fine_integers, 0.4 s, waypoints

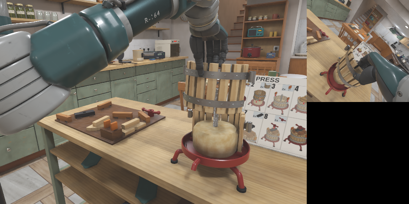R 327 -535 344, 20 4 -98, 96 20 20, 6, tips 16 36 124, 21 59 126, 3 54 126, -12 55 121, -27 61 109. Base. Camera -164 -759 414, 75 60 -28, 62 -79 -3
32687,-53477,34428,18985,23298,2364,628,1598,3562,12398,2067,5930,12553,342,5450,12558,-1188,5497,12147,-2737,6129,10878,0,0,0

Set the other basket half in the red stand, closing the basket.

33092,-53391,27191,18768,23260,2462,0,1399,6063,11398,2068,4434,11963,425,4647,12157,-1134,5014,11950,-2740,6115,10875,5,3,0
